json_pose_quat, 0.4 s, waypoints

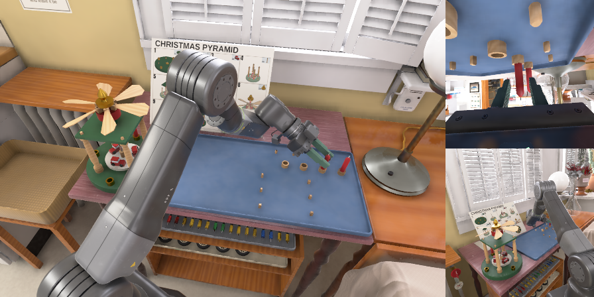R 694 -253 59, 2 -88 -48, 100 3 -1, 34. Base. Camera 61 -282 643, 60 38 -70, 54 -84 1
{"arm": {"position": [0.694, -0.253, 0.059], "rotation": [0.365, 0.598, 0.618, -0.357], "gripper": 0.034}, "base": [0.000, 0.000, 0.000]}

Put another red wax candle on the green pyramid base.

{"arm": {"position": [0.694, -0.254, 0.059], "rotation": [0.366, 0.598, 0.618, -0.357], "gripper": 0.012}}
